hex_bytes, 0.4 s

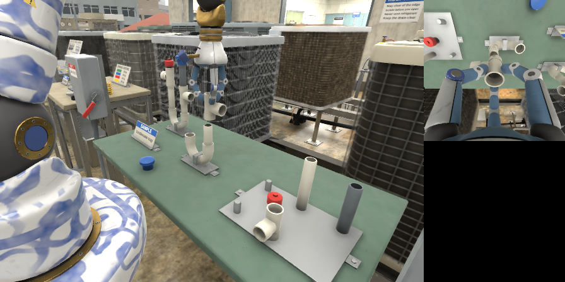R -4 176 660, -1 100 -1, -22 1 98, 28, tips 0 -21 146, 19 11 146, -20 11 147. Base. Camera 413, 0 43 90, 100 -1 0

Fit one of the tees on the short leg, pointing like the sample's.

82F7E381A8267E9852EA3800800800800800800800800800800800800
